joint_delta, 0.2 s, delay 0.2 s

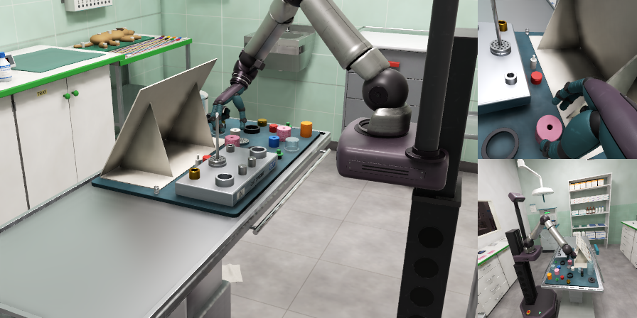R joints 11 46 -22 90 61 74 -101, 514 -75 82, -28 26 -92, 68 73 0, 55, tips 15 12 124, 24 82 126, 6 82 125, -10 40 66, -21 39 60. Torso joints 741. Base. Camera -77 1448 635, 32 -87 -37, -94 -35 0

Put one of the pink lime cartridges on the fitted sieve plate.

R493510495504511489486500t500500500i500500500m500500500r500500500l500500500 B500500500
